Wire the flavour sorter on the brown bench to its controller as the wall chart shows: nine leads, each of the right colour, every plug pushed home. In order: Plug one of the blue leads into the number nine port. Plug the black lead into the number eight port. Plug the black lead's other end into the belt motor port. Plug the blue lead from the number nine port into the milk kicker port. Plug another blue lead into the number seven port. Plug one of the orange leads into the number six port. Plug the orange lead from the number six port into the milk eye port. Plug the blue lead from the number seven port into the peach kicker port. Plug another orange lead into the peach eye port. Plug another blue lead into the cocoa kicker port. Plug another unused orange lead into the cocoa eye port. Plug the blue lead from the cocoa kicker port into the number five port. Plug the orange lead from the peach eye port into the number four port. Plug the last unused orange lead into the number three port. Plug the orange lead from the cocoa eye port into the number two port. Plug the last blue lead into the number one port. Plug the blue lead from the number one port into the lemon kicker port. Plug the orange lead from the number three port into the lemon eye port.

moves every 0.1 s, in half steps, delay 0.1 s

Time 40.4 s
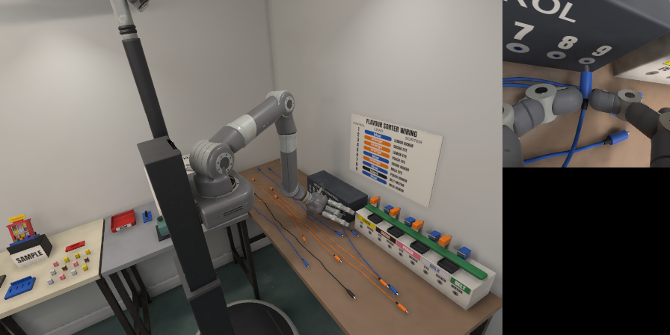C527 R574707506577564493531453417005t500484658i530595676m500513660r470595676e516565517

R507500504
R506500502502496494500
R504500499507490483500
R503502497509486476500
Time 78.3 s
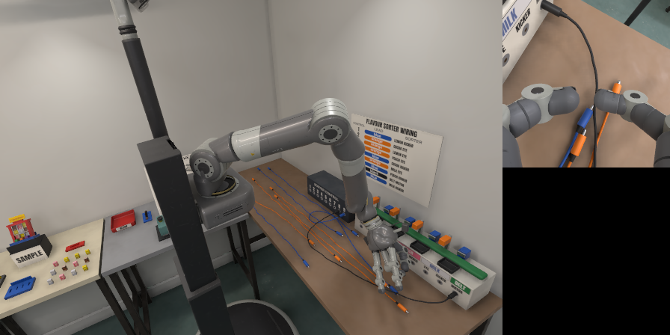C527 R600696409536571439429479433013t500481658i530625657m500517660r470625657e542558423

R480518528501536496500
R478520525499536496500
R480520526497536495500
R481524522495536495500
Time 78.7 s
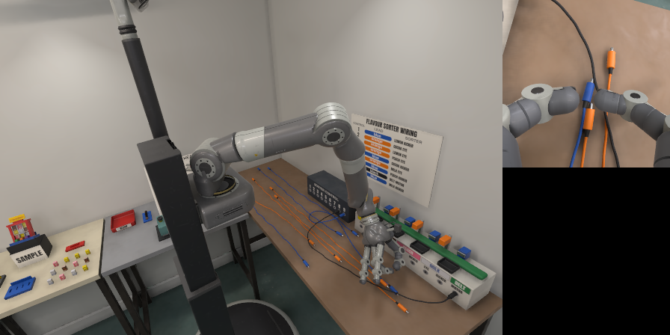C527 R595700414521571433412483455013t500481658i530625657m500517660r470625657e545564431

R485526517493532496500e512550530
R492516508494520498500e506534514
Re502508509
R498500499500500500500
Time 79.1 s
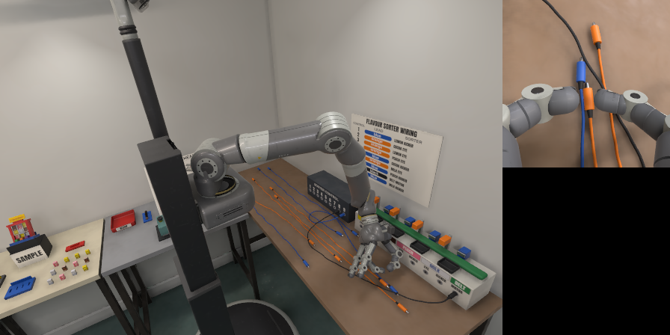C527 R592705418507568427404484476013t500481658i530625657m500517660r470625657e547573438

hold
R501502498502500501500
R505512483508502500500
R507524469516504502500
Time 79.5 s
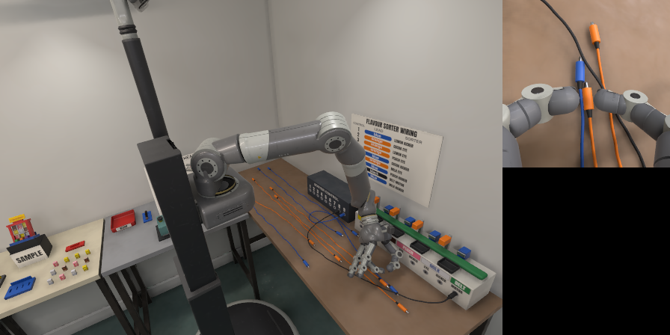C527 R592705418507568427404484476013t500481658i530625657m500517660r470625657e547572438

R506532462522504504500
R508530465522502502500
R506526477516502500500
R503524488510502501500t500502500m500497500
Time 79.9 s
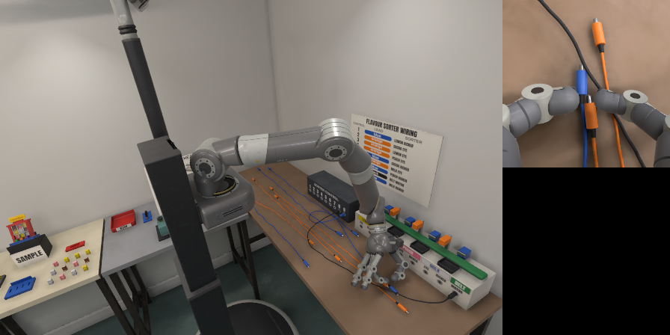C527 R593711411503578437404486477013t500481658i530625657m500517660r470625657e546574427

R501516496506500502500i500499501m500497499r500499501e497512482
R502508501i500501500m500498500r500499500e497506489
R506502502499492498500t500502499i500499501m500498499r500499501e501504498
R513500506496484499500t500499500i500499500m500500501r500501499
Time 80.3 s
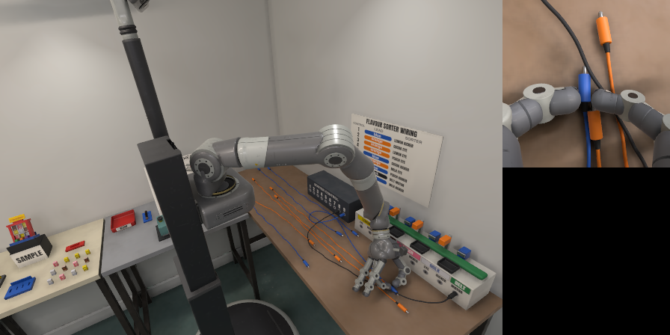C527 R594715410502581441404486477009t500483658i530625657m500515659r470624658e545577423

R516500511492480498500t500501499i500498501m500497499r500499501
R516500511487482494500t500503498i500498502m500494497r500495505
R509502507479488494500t500500501i500503497m500500501r500502498
R501504504474492495500t500499501i500506495m500501501r500504497
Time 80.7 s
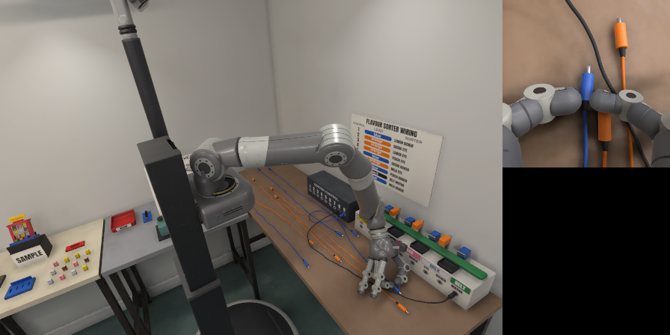C527 R597715411512577437407486466006t500483657i530619662m500513659r470621660e546578427

R499506504483496495500t500501500i500505496m500497499r500502498
R502502501t500505498i500500499m500492496r500496504
R501502498498500499500t500506497i500494505m500490495r500491507
Ri500492506m500492496r500491507
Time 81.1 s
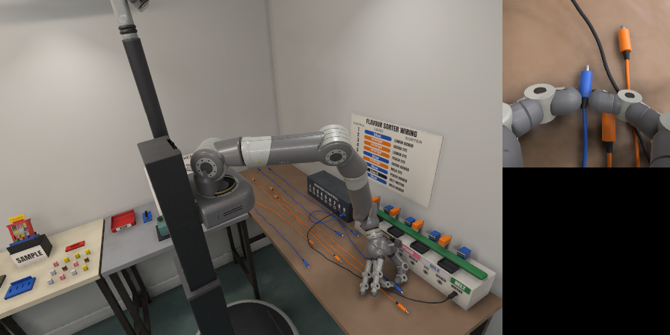C527 R598716412516568429408485464005t500483658i530622660m500512659r470621660e548581435

Ri500492506r500492506
Rt500507497i500492506m500491496r500492506
Ri500492505m500490495
Ri500492505r500492506
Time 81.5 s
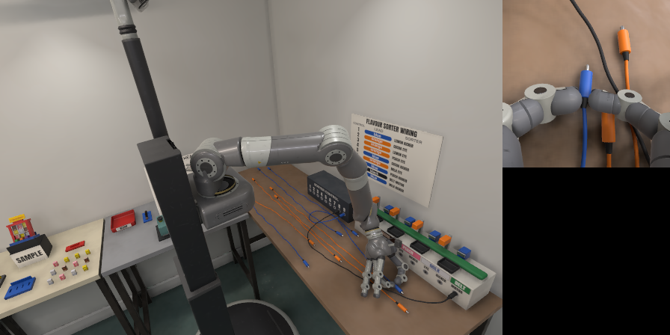C527 R597716411516568428408484464005t500484658i530612667m500512659r470616664e548582435

R500502500t500507496i500493504
Ri500493504r500492506
hold
Ri500495503
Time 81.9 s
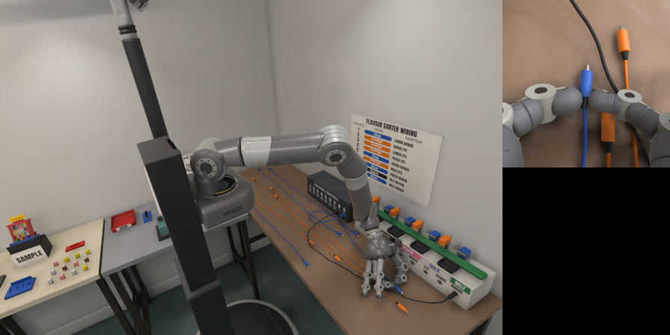C527 R597716411515568428408483464005t500484658i530603672m500512660r470614666e548582435

R502496501
R502486501
R504476495502496499500
R503468488504490501500
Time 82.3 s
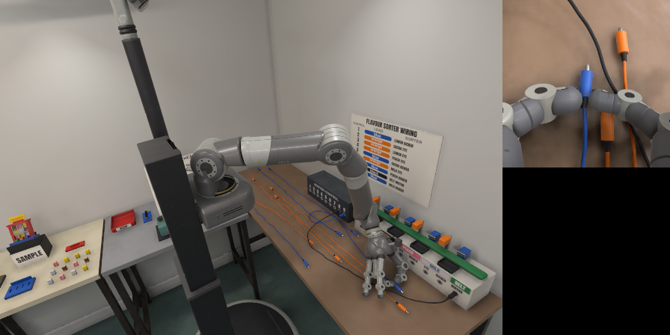C527 R597714412516568428408484464005t500484658i530599675m500512660r470609670e548580435

R504466485505482505500
R507472483506472510500e487456459
R507476481505468512500e484462452
R507480481505466512500
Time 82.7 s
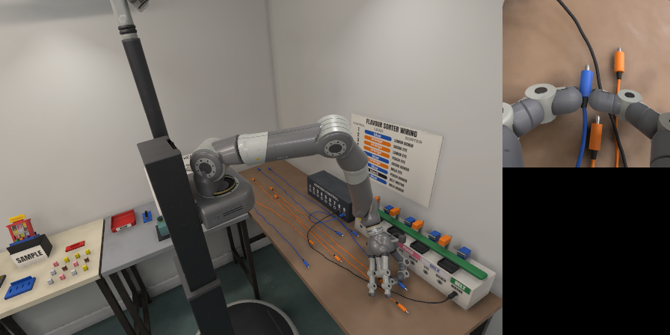C527 R599708409522571433415481451005t500484658i530598675m500512660r470607671e546571429

R509480482503466511500
R510480480499466510500
R510482480497464510500
R512484479498464508500
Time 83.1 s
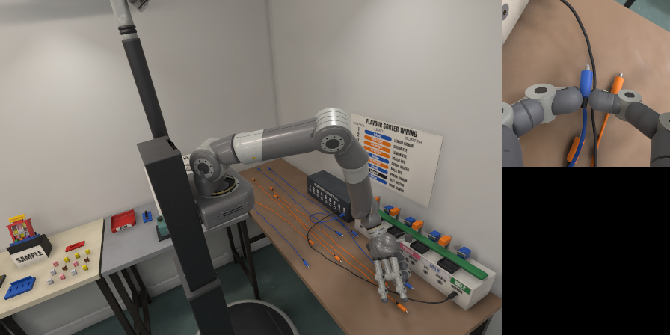C527 R601704405532574441432475431005t500484658i530598675m500512660r470607671e542564421

R514486479496466507500e484484467
R516488480495466505500
R519492485493464504500
R521496485493464502500
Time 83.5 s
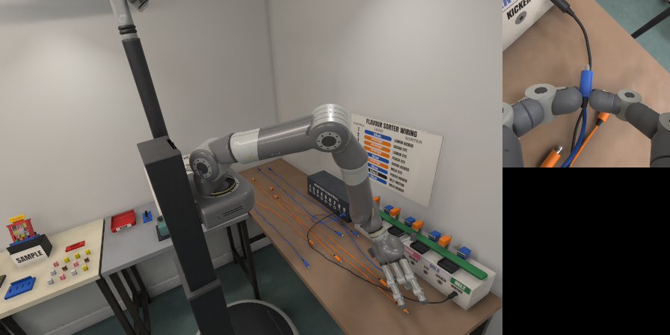C527 R604700400543574449455469417005t500484658i530598675m500512660r470607671e539559414

R522500488492466500500
R522506489492466500500
R522510496492464498500e489518464
R519512497493464496500
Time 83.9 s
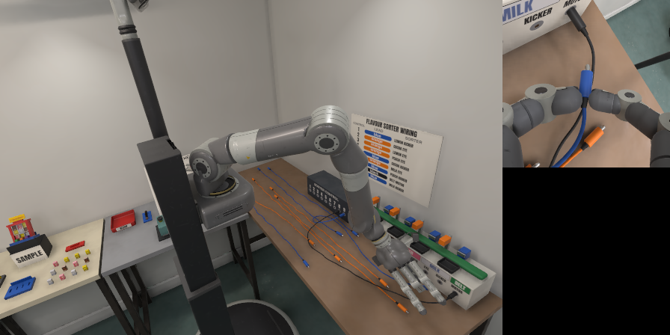C527 R609701398554572457479462410005t500484658i530598675m500512660r470607671e537560410

R517514499493464494500
R519514499494464492500
R516514502496464493500
R514514502496466491500
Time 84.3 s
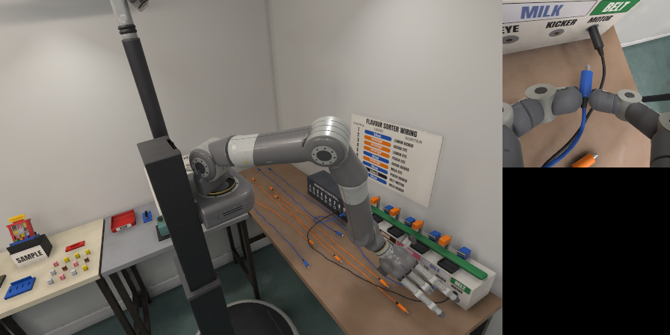C527 R614703398567568470503457410005t500484658i530598675m500512660r470607671e535565402

R514516502497466489500
R514516502499464489500
R508512502500472492500
hold
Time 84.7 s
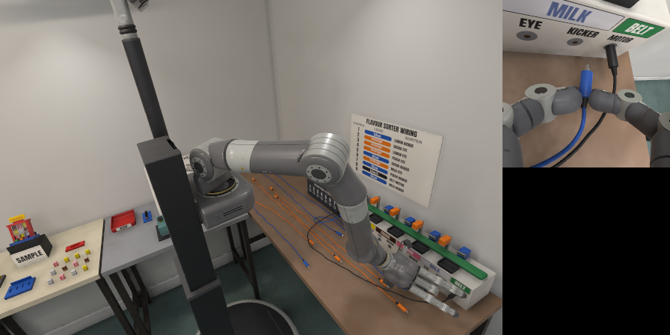C527 R617707399577563487523453415005t500484658i530598675m500512660r470607671e530572392

hold
R502500501
R501500498500500500500
R506500502500498500500
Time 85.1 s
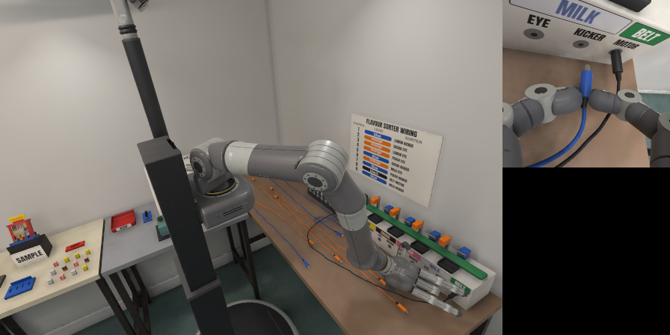C527 R618707399578561491527453416005t500484658i530598675m500512660r470607671e529574390

R512500510500494500500
R517500515499490502500
R517498513499490502500
R514498510500494500500
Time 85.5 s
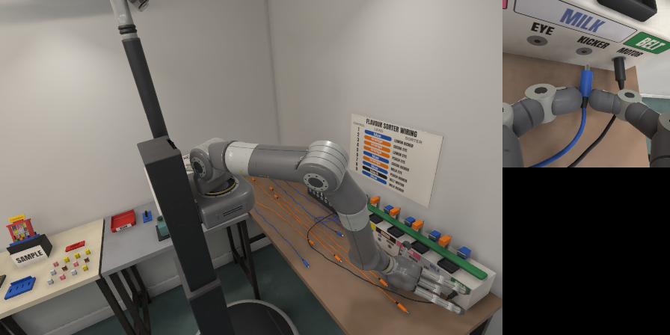C527 R620708401578562494531453417005t500484658i530598675m500512660r470607671e529574390

R510500507
R509500505
R507500504
R504500501504496493500
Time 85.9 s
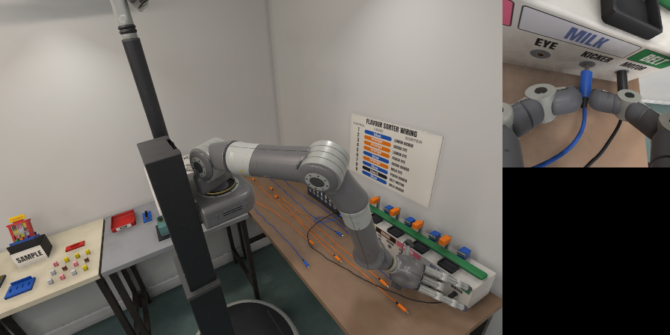C527 R623707403578562496533453418005t500484658i530598675m500512660r470607671e530575391

R502500499507490483500
R502502494509486476500
R502500494511486474500
R501500496511486474500
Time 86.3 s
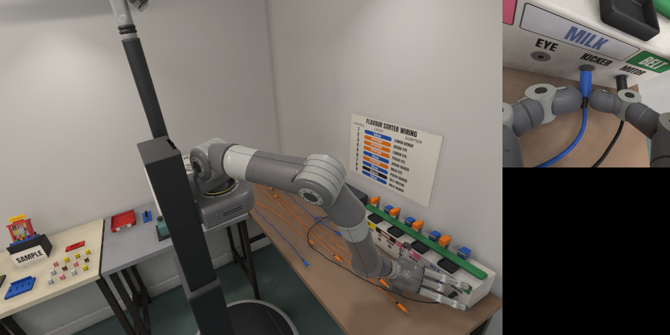C527 R623708403585553504533453418005t500484658i530598675m500512660r470607671e524582383

R501500496510486472500
R503500497508490479500
R504500499
R506498502
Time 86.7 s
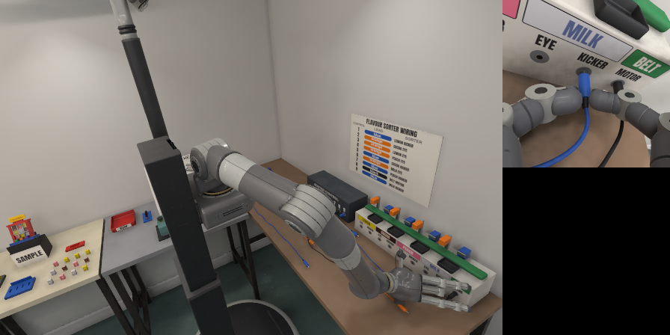C527 R624707402592537515532453418005t500484658i530598675m500513660r470607671e516595375

R505498504501500498500
R507500504
hold
hold
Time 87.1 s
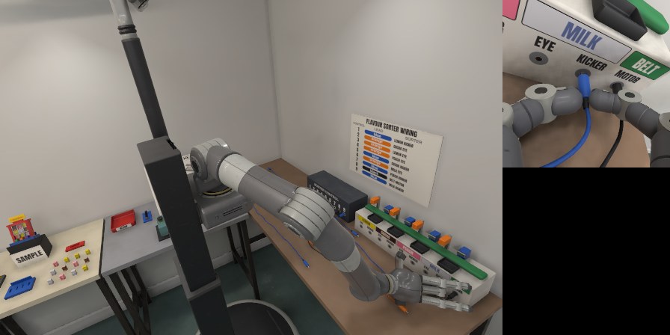C527 R624707402592536515532453418005t500484658i530598675m500513660r470607671e516596375

Ri500500499m500490495
R504498501t500503499m500495498
R502500501t500499500i500501500m500499500
R500500500t500498500i500501500m500502500
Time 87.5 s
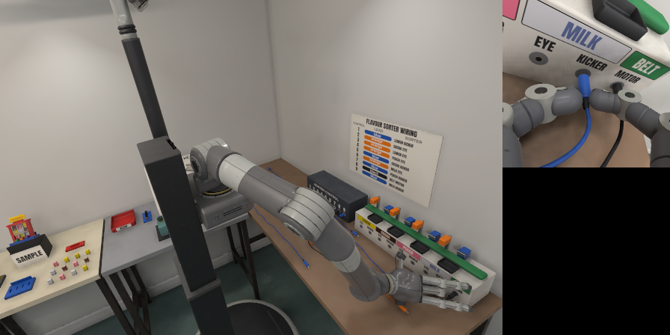C527 R624707402592536515532453418005t500484658i530598675m500513660r470607671e516596375

R500500500499500502500t500497500m500503500
R495504496498504508500t500497500m500504500
R490508493496508513500t500498500i500506497r500504497
R488508490494510515500i500515491r500508495
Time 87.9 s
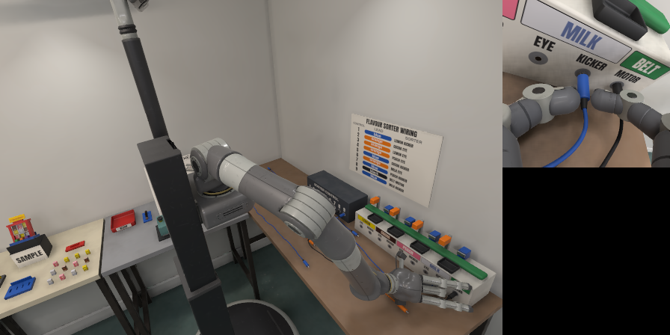C527 R624707402591538514532453418010t500482658i530598675m500515660r470607671e516594375

R491506489494508513500i500519487m500501500r500514490
R495504495495506509500i500516488
R499502498i500512491r500510492
Ri500507494r500506495
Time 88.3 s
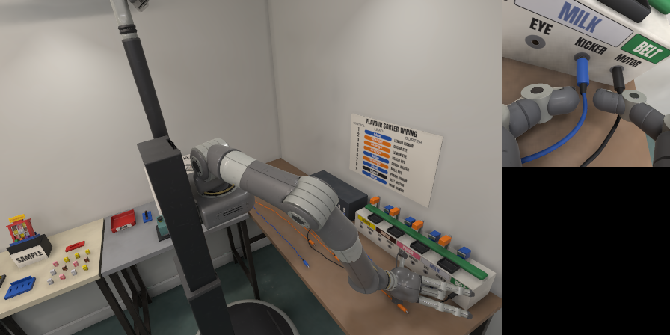C527 R622709400588546507532453418012t500481658i530616664m500517660r470618663e519589377

Rt500504500i500505496m500496500r500504496
Rt500505500m500495500r500502498
R501498502m500495500
Rt500504500m500495500
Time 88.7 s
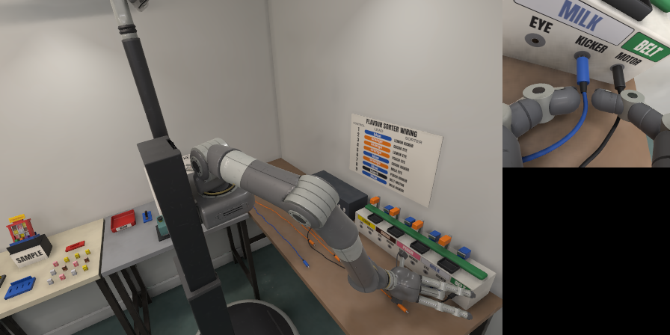C527 R621709400588547507531453418007t500483658i530625657m500514660r470621660e519589378

Rt500499500m500495500
Rm500495500
Rm500494500
Rm500494499
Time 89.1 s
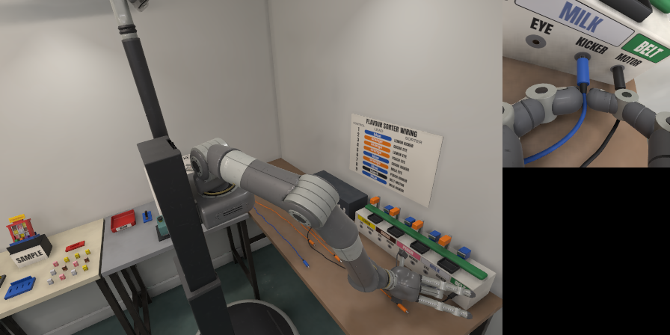C527 R621709400588547507531453418002t500484658i530625657m500509661r470622660e519589378

Rt500501500m500498499
Rt500504499i500499501m500496497r500502498
Ri500495505r500498502
R502500501i500492506r500495504
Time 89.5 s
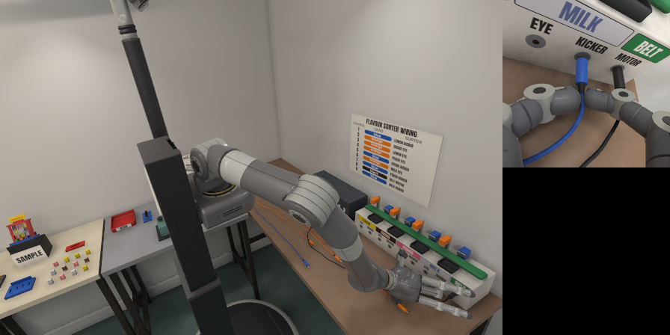C527 R621709400588547507531453418001t500483658i530625657m500507661r470622660e519589378

Rt500504498i500492507m500495497r500495504
R503500503i500492506m500494496r500495504
R505500505t500505498i500492506m500493496r500496503
R508500508t500505498m500492496r500496503
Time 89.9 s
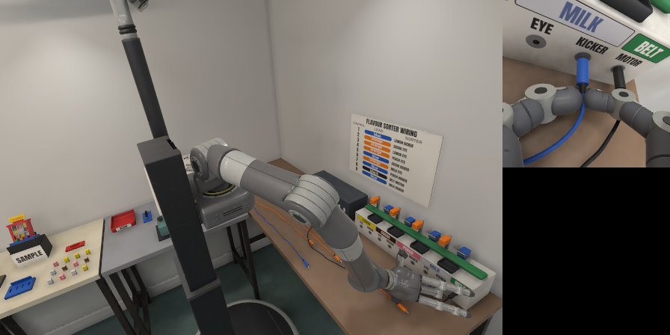C527 R622709400588547507532453418000t500484658i530617664m500507660r470614666e519589378

R514498510i500499501m500491495
R518498509t500506498i500502499r500497502
R521498512
Ri500501499r500498501
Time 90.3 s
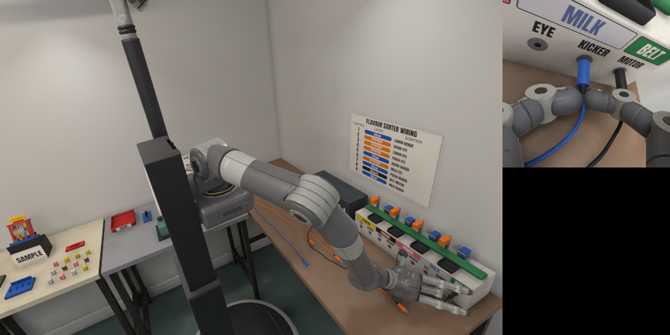C527 R622709401588547507531453418000t500484658i530607671m500508660r470610669e520589378

hold
Ri500499500r500497502
Ri500496502r500496502
Rt500506498
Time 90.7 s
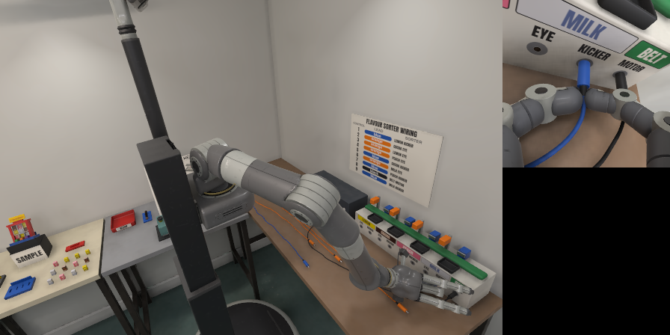C527 R623709401588547507531453418001t500484657i530607670m500508660r470607671e520589379

R506500502t500504498i500503498m500494496r500503498
R500500500t500500499i500513491m500503499r500514491
R494498498t500497500i500519486m500508500r500515490
R490494497t500496501i500514489m500509501r500510492
R483482501502498501500i500508493m500507501r500506495
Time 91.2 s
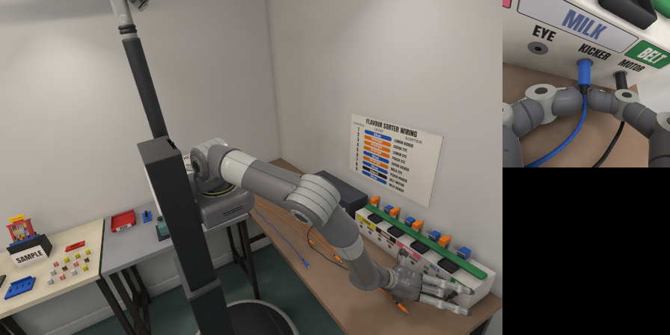C527 R623709401588547507532453418004t500484657i530616664m500511660r470615665e520589378

R476468510m500503500r500507494
R470456517503496503500i500502498
R463450527507492504500
R457446544510488507500
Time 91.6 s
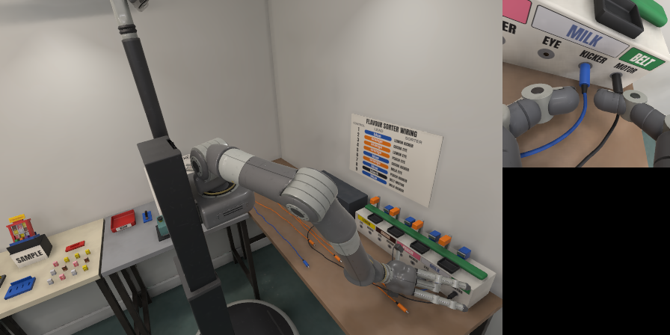C527 R618703403588547509533454417013t500481658i530624657m500517660r470623658e517582376

R451446557510488507500
R449448569510486507500
R447452577510484509500
R449458577508484508500
